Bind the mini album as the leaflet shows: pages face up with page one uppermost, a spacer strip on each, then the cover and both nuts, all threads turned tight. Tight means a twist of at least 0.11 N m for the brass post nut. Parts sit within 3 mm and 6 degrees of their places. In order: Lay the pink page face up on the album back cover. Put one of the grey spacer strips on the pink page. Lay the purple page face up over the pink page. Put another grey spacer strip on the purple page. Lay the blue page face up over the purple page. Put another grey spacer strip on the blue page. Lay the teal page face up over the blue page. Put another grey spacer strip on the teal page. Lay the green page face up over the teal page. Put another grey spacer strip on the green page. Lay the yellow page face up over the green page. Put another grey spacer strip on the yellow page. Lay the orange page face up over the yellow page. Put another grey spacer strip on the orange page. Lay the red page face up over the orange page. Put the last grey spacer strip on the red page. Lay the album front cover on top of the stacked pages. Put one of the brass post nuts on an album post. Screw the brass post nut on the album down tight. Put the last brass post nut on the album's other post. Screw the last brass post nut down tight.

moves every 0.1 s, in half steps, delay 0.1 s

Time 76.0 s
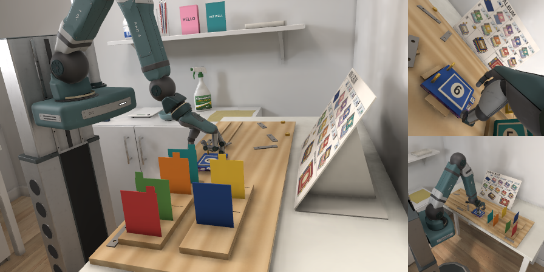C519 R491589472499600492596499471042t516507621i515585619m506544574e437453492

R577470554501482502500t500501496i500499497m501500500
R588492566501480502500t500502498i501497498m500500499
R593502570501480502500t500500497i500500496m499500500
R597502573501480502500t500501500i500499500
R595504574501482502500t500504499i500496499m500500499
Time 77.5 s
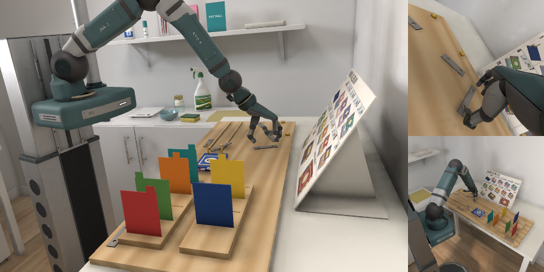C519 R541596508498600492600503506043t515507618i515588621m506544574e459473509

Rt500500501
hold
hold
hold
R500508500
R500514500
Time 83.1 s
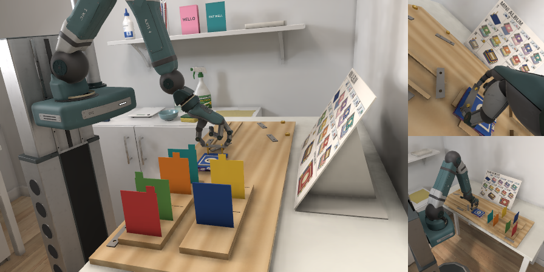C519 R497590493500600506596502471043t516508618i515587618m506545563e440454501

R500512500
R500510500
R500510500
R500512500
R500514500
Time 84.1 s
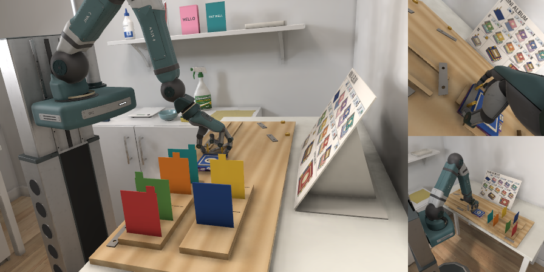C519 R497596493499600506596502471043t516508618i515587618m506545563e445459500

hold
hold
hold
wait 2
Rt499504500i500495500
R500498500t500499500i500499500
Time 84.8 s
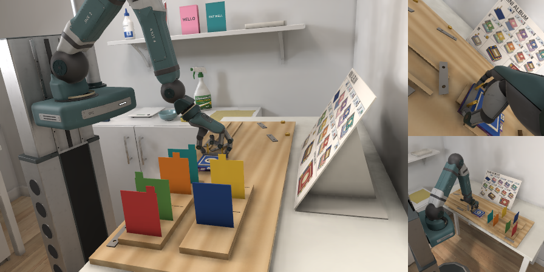C519 R497596493500600506596502471043t516508618i515587618m506545563e445459500

R500494500t500499503i500502503
R500492500t500500502i500501502
R500486500t500497504i500506506m500499503
R498482497t499497504m500499507
R490478483496500500500t499490503i500506503m500498507
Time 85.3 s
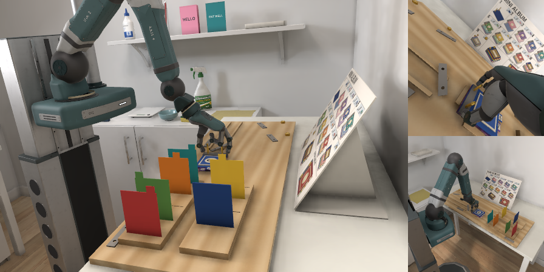C519 R497594493500600506596502471048t516506622i515593624m506544565e444457500

R481472465493500500500t501491501i500505501m500500506
R472462445489500502500t502492500m500500505
R467454429487500501500t500496500
R462450420485502502500
R460448417483502503500t499500500
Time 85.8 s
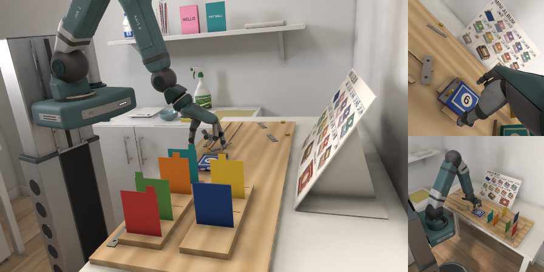C519 R490583478499600496596499471062t515494624i515599625m506543574e432449496

R459446415483502503500
R459446415484502505500
R459446415482502506500
R459448415482500506500
R461458419484502507500
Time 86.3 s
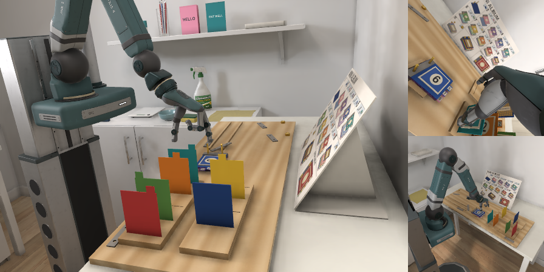C519 R481571459496598483595498470061t515495624i515599625m506543574e419442495

R466472427487502505500
R477506453490502503500
R489538478497500502500
R496552493
R499546498
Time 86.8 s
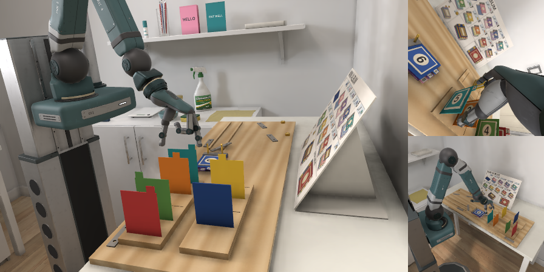C519 R475571447493597475595499469061t515495624i515599625m506543574e415442492

R499526498
R500510500
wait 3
Rt500505500i500495500
hold
Rt500505500i500496500
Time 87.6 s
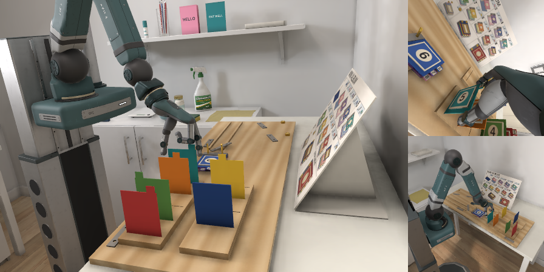C519 R475576447493597475595499469056t515498624i515595626m506543574e420445488

Rt500505500i500496500
Rt500504499i500496499
Rt500502500i500498500
Ri500499501m500500499
Rm500500498
Rt500505500i501495500
Rm500500498
Ri500496500
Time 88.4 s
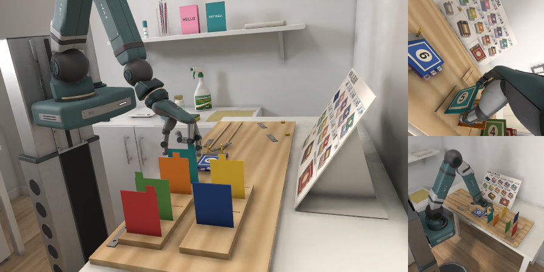C519 R475576447493597475595499469052t515501624i515593626m506543572e420445488

R498498497
R499496494499500503500
R500488493
R500476496
R500454500
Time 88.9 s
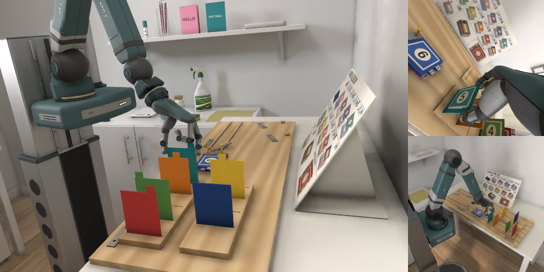C519 R475575446492597475595500469051t515502624i515593625m506543571e419445488

R499432503
R509430523503500498500
R524448553510500494500
R536472581515500494500
R544488593518498491500
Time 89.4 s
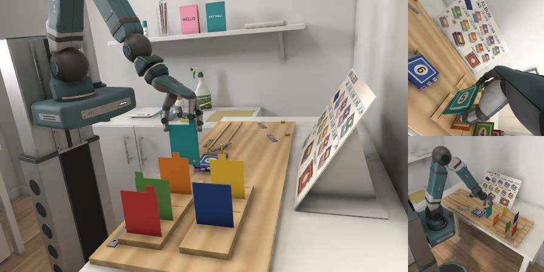C519 R478560453494598479595499469051t515502624i515593625m506543571e408438498

R545496599518498491500
R547500602521498492500
R548502604522500494500
R548502604522500494500
R546502605520498495500
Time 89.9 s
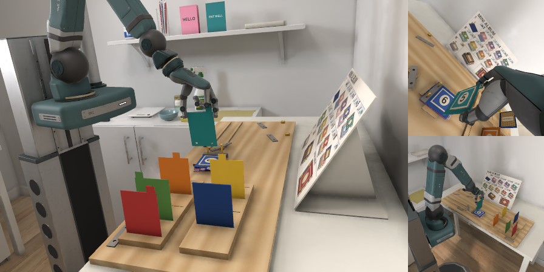C519 R491560481501600498595498470051t515502624i515593625m506543571e410438505

R546502605520498495500
R540516588517500497500
R527542556512500500500
R509556515504500500500
R495552480496500500500
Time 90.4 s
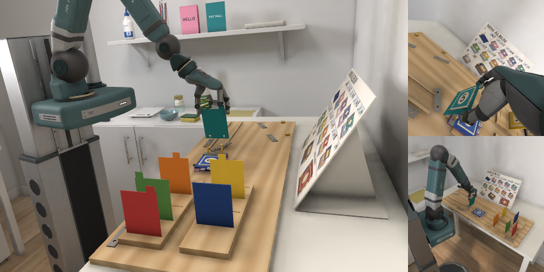C519 R498565498502600509595500470051t515502624i515593625m506543571e417440507

R484536454492500502500
R480526442490500503500
R479526438488500503500
R482532439488500503500
R483540445490500503500
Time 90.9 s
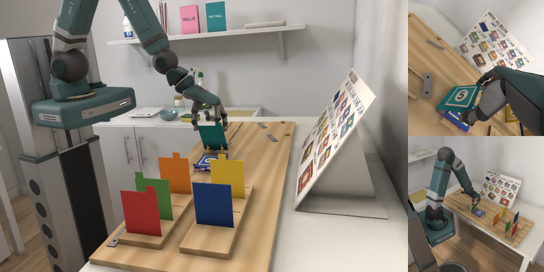C519 R494575484500600500595500470051t515502624i515593625m506543571e426445501

R486546453492500502500
R488548465494500501500
R492546475496500500500
R494532485
R496516493
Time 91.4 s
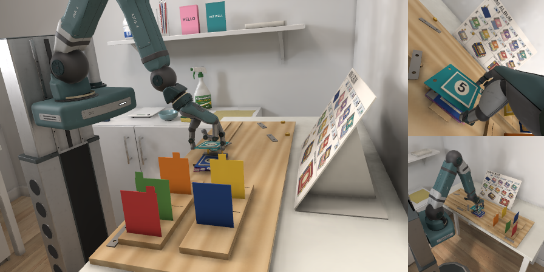C519 R492586476499600495595500470051t515502624i515593625m506543571e433450495

R498504497
R499500498500500500500
hold
hold
R497498490496498500500t500504501
R495498480494496501500
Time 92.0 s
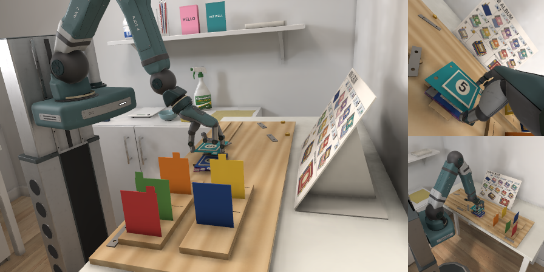C519 R491587475498600495595500470051t515502624i515593625m506543571e435452494

R494500482496498500500
R496500489t500504500
R499500494
R501502497m500500501
R499504498500500500500
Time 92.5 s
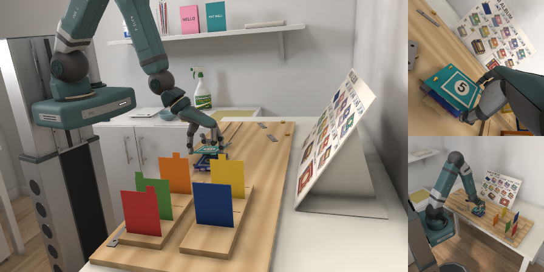C519 R490587472498600492596499471052t515502624i515593625m506543571e434452493

R497504499
R498506501
R500510500
R500522500i500497500
R500532500
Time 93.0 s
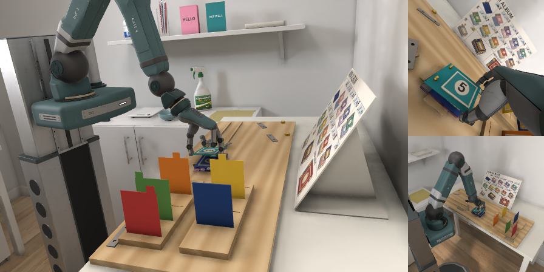C519 R490588472498600492596499471052t515502624i515593625m506543572e435453492

R502536499t500503501
R500534500
R500522500
hold
hold
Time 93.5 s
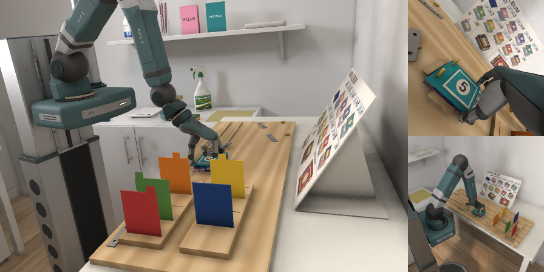C519 R490596472498600492596499471052t515501625i515593625m506543572e442458490

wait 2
Rt500502500i500498500
Rt500501500i500501500
Rt500498500i500502500
Rt500495500i500504500
Rt500495500i500504500
Rt500498500m500500501
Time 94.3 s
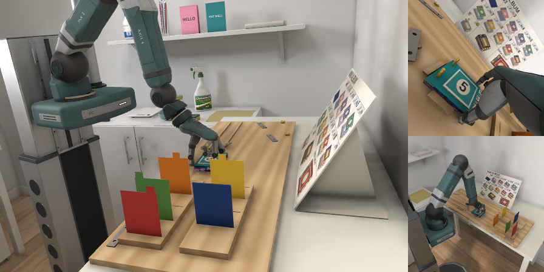C519 R490596472498600492596499471057t515498625i515597625m506543572e442458490

Rm500500502
Ri500499501
R500494500
R500482500
R498466501t500507499i500489496
R498454501t500511493i500489494
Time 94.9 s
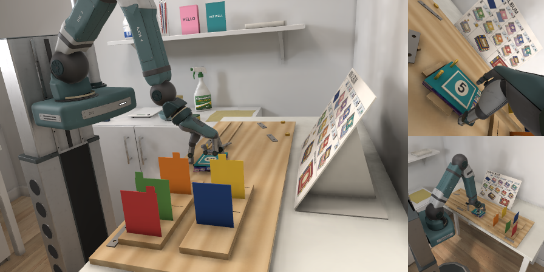C519 R490594472498600492596499471058t515497625i515597626m506543574e440457490

R511446510500496500500t500510492i500491493
R531444528499492498500t500505500i500497501
R552458548500486496500t500499501i500499496
R568484564501484495500t500501497i500499498
R578504572501482495500t500504496i500498500
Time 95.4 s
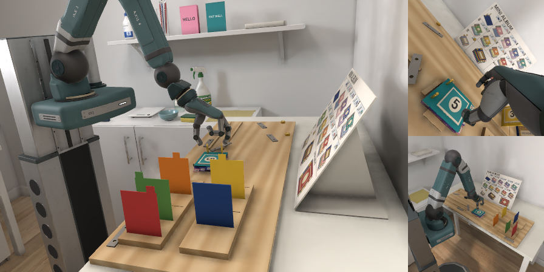C519 R500582480502600492598497480040t515508620i515584618m506543574e434450498

R580510576501482495500t500507497i501495501m500500497
R579510579501482495500t500499500i501500499m500500501
R580510580503484493500t500500501i500498498m500501500
R580510580502486492500t500503501i500496499m500500498
R579510579502486492500t500506500i500494499
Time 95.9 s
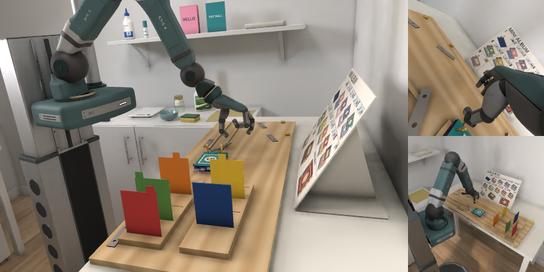C519 R519584498507600494600493493036t515511618i515581618m506544573e443456504

R579510579503486493500m500500497
R579510579503488493500t500503499m500500497
R579510579503488493500t500493497i500508499m500500504
R580510576505490492500t500492498
R580510576505490492500
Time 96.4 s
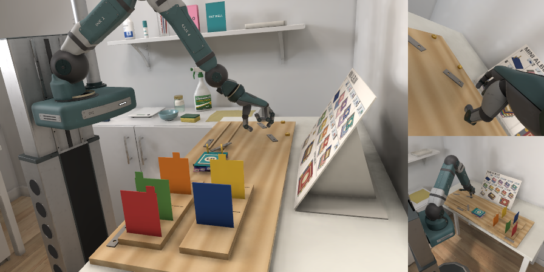C519 R542587519513599498599487505036t515512616i515582616m506543573e454467514

R580510576505490492500t499498500
R578510577503490493500
R576508573503492493500t500500499
R564514560503494493500
R540526539
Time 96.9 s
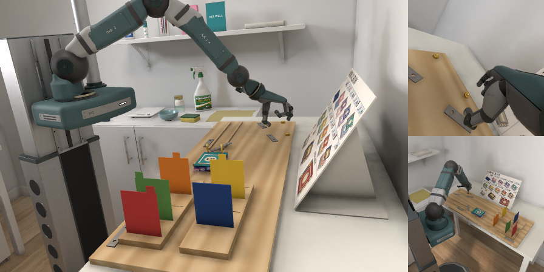C519 R560589536517599501598483512039t515510615i516584616m506543574e461478520

R518528519502498496500t500496506i499504506
R506516506t500497506i500504506
Ri500502504
hold
Rt500499500
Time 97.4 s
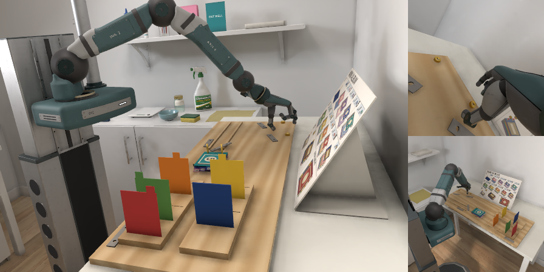C519 R564593540519598502597481513044t515507621i515588622m506543574e464485523

R500500500t500499500
hold
hold
R500514500
R497528499t499500500
R487526501
